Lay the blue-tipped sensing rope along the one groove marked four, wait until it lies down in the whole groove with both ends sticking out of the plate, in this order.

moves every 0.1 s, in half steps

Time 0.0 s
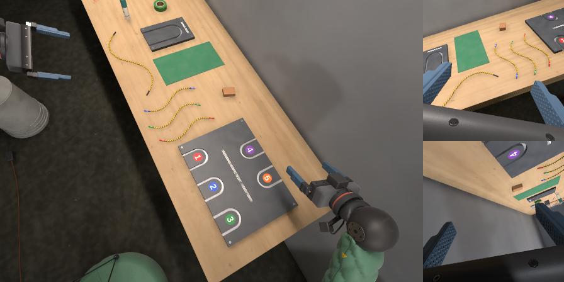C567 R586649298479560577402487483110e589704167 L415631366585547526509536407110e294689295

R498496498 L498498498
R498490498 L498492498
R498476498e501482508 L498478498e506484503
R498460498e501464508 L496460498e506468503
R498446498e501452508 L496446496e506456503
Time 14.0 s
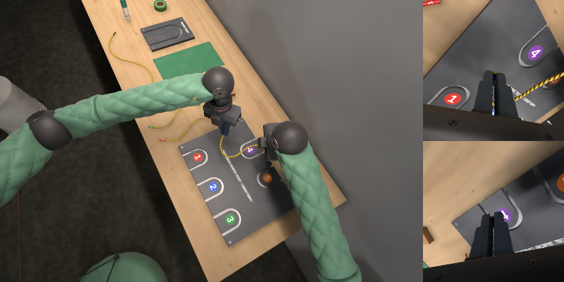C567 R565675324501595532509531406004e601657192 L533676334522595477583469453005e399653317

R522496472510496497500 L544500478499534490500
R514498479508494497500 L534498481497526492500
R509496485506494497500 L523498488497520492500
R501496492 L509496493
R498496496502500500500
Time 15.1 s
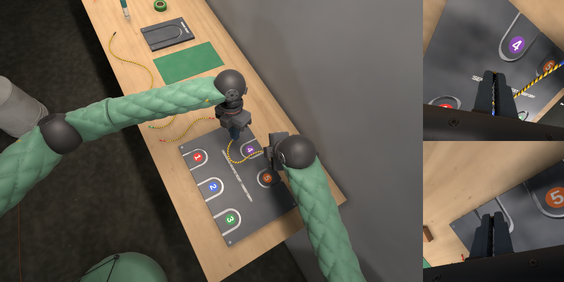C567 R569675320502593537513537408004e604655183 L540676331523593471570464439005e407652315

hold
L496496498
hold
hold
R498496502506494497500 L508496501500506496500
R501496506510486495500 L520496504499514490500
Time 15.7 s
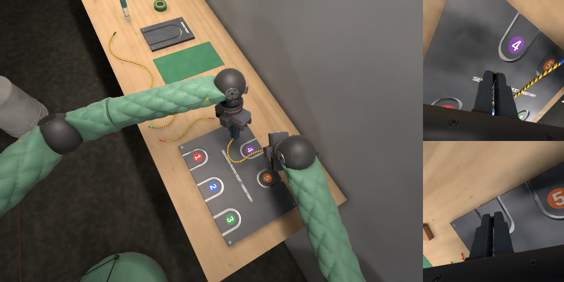C567 R569675320502592539516539409004e604655182 L541676331524592470567462437005e408652315

R505494508513478493500 L533496505499520484500
R505494510517474492500 L539498509498524480500
R505496510517472490500 L543498510498528480500
R507496511515472489500 L545496514500528482500
R507496513511472487500 L550496516507528483500
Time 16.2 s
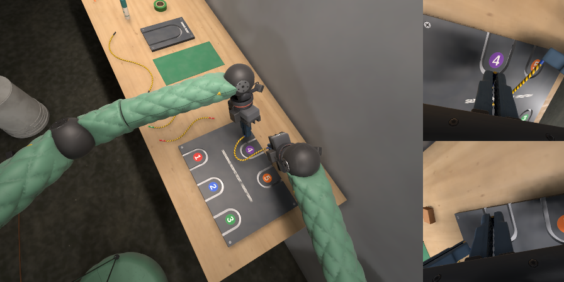C567 R571675324498586551540548422004e605654177 L553676335530588463544453424005e417651311

R507500513507474483500 L550498520513526483500
R509504515506482479500 L550500524515518483500
R509504515508492479500 L548500522515512483500
R507504513511500483500 L538500517513506485500
R503504508509504489500 L523498508509502487500
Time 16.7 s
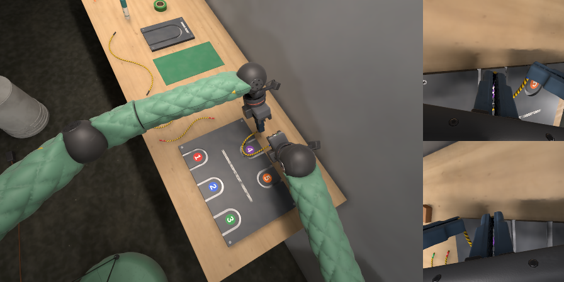C567 R574677328506582557555545430004e605654177 L565677340537587468527457414005e428645307

L510498503
hold
R498498498
hold
hold
L498494496
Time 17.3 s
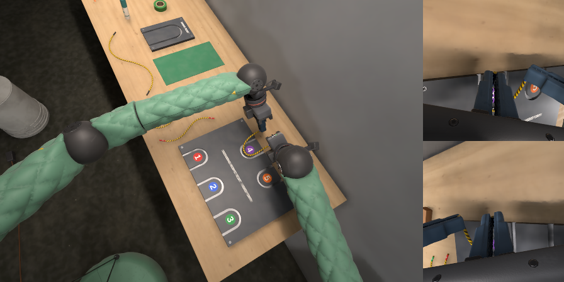C567 R574677328508581558555545430004e605655177 L566677341539587469526457413005e429646307

R496496500500500498500
R494496501
hold
hold
hold
R498500498 L496502498502502500500
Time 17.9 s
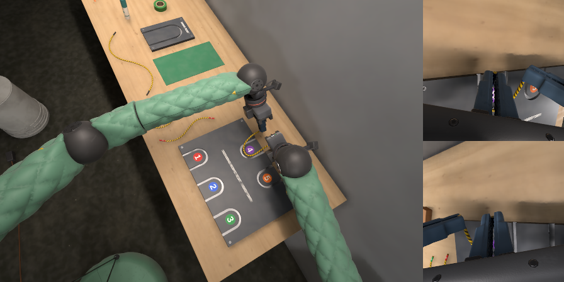C567 R573677328508581558555545430004e605655177 L566677340539587469526457413005e429646307

R496506498 L496506498502504500500
R496510498 L496510498502504500500
R498510500 L498510498
R498510500 L496510498
R498510498 L496510498
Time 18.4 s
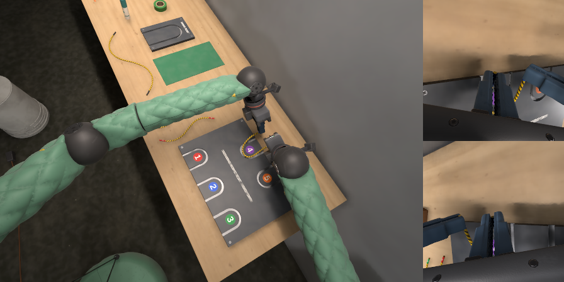C567 R573681328508581558555545430004e604656177 L566681340538587469524458412005e429647306

R496510498 L496510498
R496510498 L496510496
R498510498498500502500 L498510496498500502500
R500510496497500506500 L498510496496500504500
R502510496495498510500 L502510496493498509500
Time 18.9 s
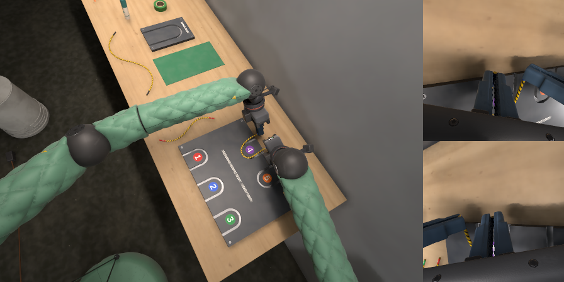C567 R573684328507582557554545429004e604657176 L566684340537587468524457413005e430648305

R502512496493498513500 L502510496491498509500
R502512498491500513500 L501508494491498507500
R502514498487500515500 L499506494492498505500
R500514500483502514500 L500504496490498503500
R502516500477502514500 L500502496488498501500
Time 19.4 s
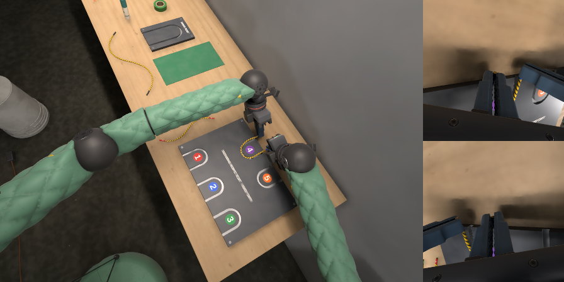C567 R575689328496587548549544424004e603658179 L567688340532586461529451417005e436646302

R502518500471502513500 L500502496488498497500
R500516498469502511500 L500502496488496497500
R498512498473502508500
R498506498480502506500 L498496496496500498500
R498500498488500503500
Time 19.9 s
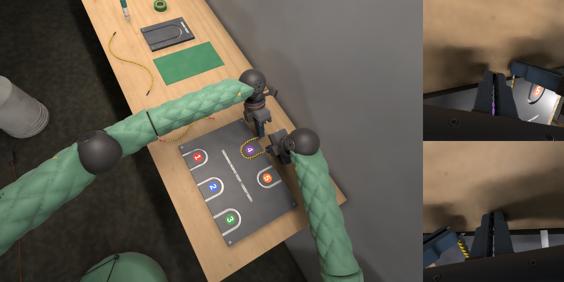C567 R575694328487596525544528415004e601659189 L568689340534582454529444423005e439646300

R498498498496500500500
R498496498
hold
R498496498500500500511 L496496496
R500496498
R502494496
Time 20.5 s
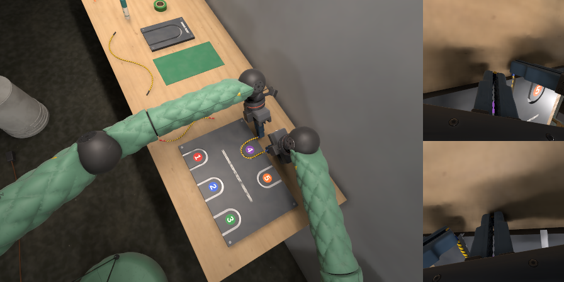C567 R575694328487596524544528414012e601659190 L568689340534582454529444423005e439646300

R507490493 L495494494
R511490489
R515486487
R511482485502500498484 L496496498
R498468480505494493500
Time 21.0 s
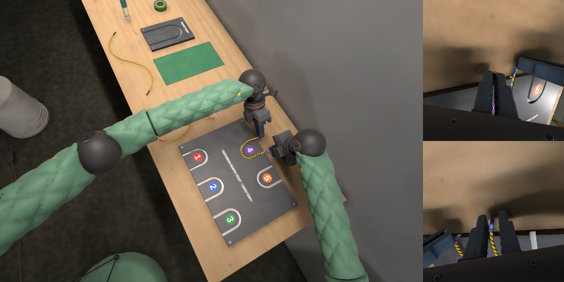C567 R579692325488596525544528414015e602657187 L568689339534582454529444423005e438646300

R482460476509490491500
R468464477513488485500
R460478479512490479500
R458488482512490477500
R456492484512490477500
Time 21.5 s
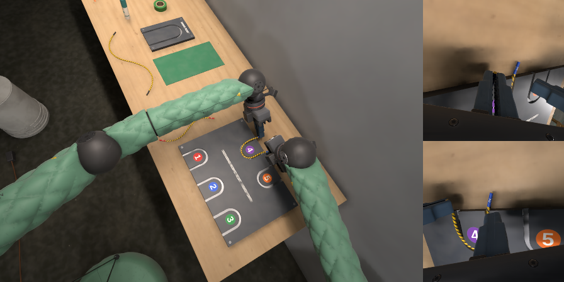C567 R571685320499594534556529422000e605654181 L568689339534582454529444423005e438646300

R453496490510490475500 L496496496
R449496496510490473500
R450496506510490473500
R455498516508490473500
R458500526506490473500
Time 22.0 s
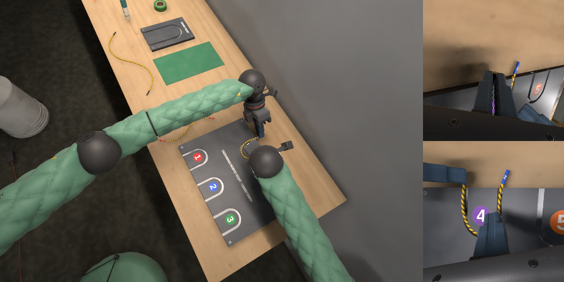C567 R561685320516589542567521429000e603656185 L568689339534582454529444423005e438646300

R463502531504492476500
R469502535502492480500
R479502532500494482500
R489502529501496484500
R492504527499496488500
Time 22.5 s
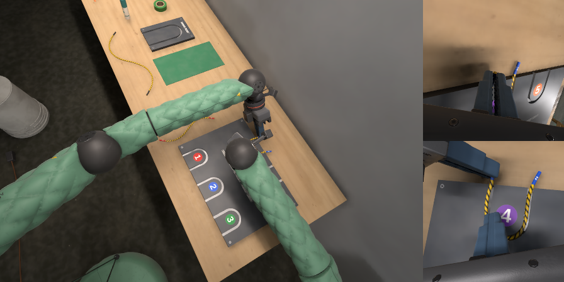C567 R553687329531583546575508435000e599659196 L568689339534582454529444423005e438646300

R496508520499498494500
R497510514500500498500
R499510506
R498506500 L498496496500498500500
R498504498 L498498498498494502500
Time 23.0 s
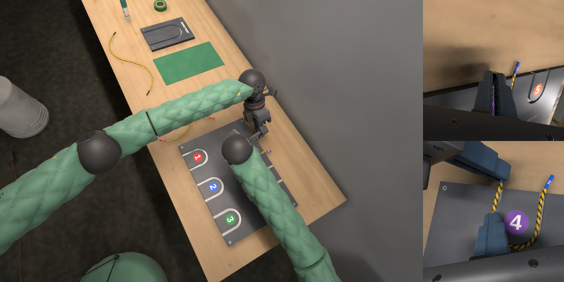C567 R553690333533583546576506435000e597661199 L568689339534582454530444423005e438646300

R498502500 L496500498495490507500
R504500504 L496502498491486509500
R510498505 L496504496491486513500
R515496507 L496506496493486515500
R513496507e494510505 L496504496495486514500
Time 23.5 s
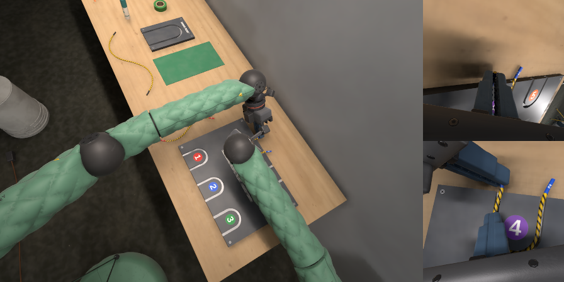C567 R555691334533583546576506435000e597661199 L568691339532582452543442431005e442645298

R513496507 L494502499497488516500
R511496507 L493502495499492516500
R510496505 L495502488501496514500e557448463
R508498503 L491500493503496510510e546444476
R506496503 L490494499e540454478
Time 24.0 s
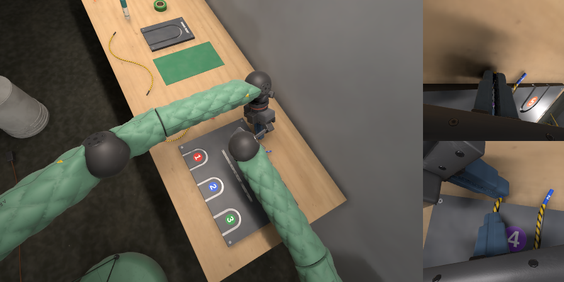C567 R558691335532583546576506436000e597661199 L568692340524585453555448435005e447636296

L490492499e538472475
L490492499e538476473
R500496500 L488490503500498500500e539474468
R502496502 L485484509500496500500e538478471
R504496502 L483478514500494500500
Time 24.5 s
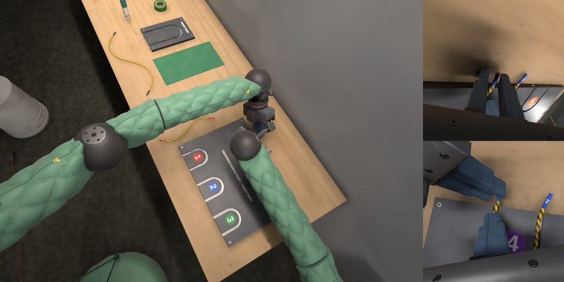C567 R559690336532583546576506435000e597661199 L567691342525585454557449436015e446629298

R506496503 L479474518502490500500
R510496505 L476468520500488500500
R513496509 L468462529500486498500
R515496509 L467458531500484498500
R517496509 L459456536500484500500
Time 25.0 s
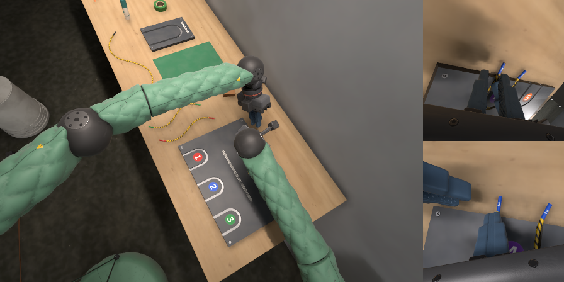C567 R563691338533583546576506435000e598660199 L562684350530585457564449443015e436625306

R519496508 L457456536500486500500
R517496509 L455462534500490500500
R513500507 L455470534500494500500
R507500505 L460478530
R502500502 L470484519500498500485
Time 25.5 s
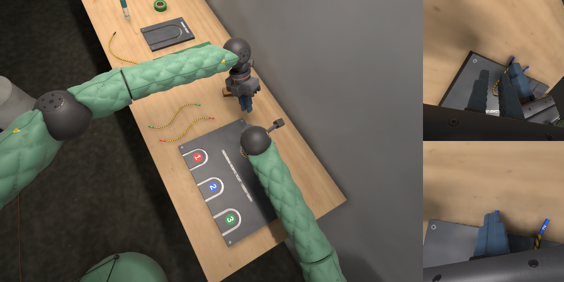C567 R567691340533583546576506435000e598660199 L552675359533585460568449448015e424621313

R500492498501502506500 L480490506500500500500
R495480494501504516500 L493498491500504498500
R495476488502506526500 L502506478500508498500
R494482480503506532500 L506510471502510498500
R496486474503506534500 L507512467502512498500
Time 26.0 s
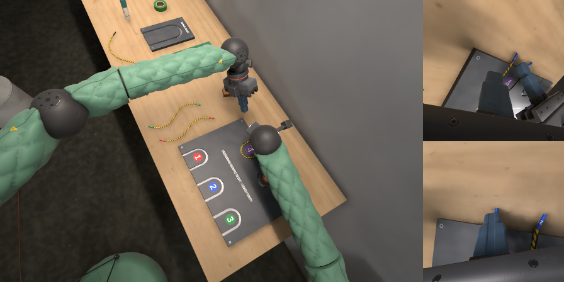C567 R567688338520587546572519433000e599659196 L551676357532585458565448445000e423622314

R497488470503506534500 L507514465500514496500
R497490468501506536500 L509516461500516496500
R497496468501506534500 L510516459500516496500
R497496468503508534500 L512518455500516496500
R495498468503506534500 L510518453500518496500
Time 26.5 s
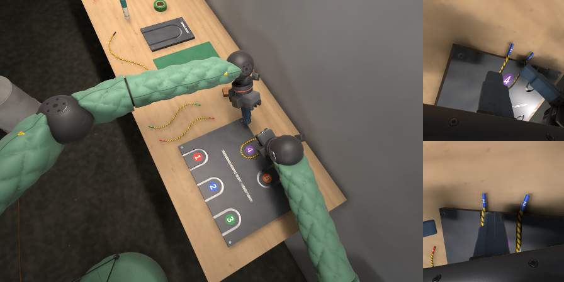C567 R566687330495588547558541429000e602659184 L554681347529584454555446436000e425626313

R497498470503506536500 L512522449500520496500
R497502470501506534500 L513526445500522496500
R496506478500506528500 L513526447502520496500
R497510486502504520500 L512522457502516496500
R497510494501502510500 L506516473500510498500
